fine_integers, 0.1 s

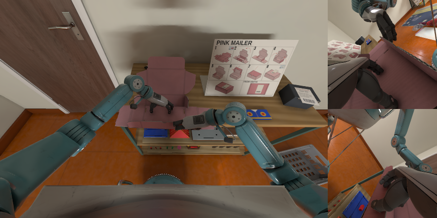R 381 -95 810, 23 20 -95, -6 98 19, 51, tips 15 14 124, 21 79 125, 4 80 125. L 495 18 776, 1 -1 -100, 1 100 -1, 83, tips 16 3 125, 21 -94 126, 3 -96 125. Base. Head 0 56. Camera 157 0 1300, 56 0 -83, 0 -100 0
38133,-9462,80972,-489,28879,2886,5052,1502,1406,12445,2137,7914,12524,440,8002,12545,49514,1780,77638,207,31318,-177,8335,1563,336,12467,2097,-9396,12579,338,-9603,12480,0,0,0,11,9788

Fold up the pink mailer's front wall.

40226,-9488,81114,493,30307,1867,4964,1487,1417,12445,2135,7930,12525,263,7803,12527,49303,2080,76384,228,31430,-36,6873,1563,-164,12467,2097,-9296,12579,381,-9521,12579,8,-11,1,20,9772
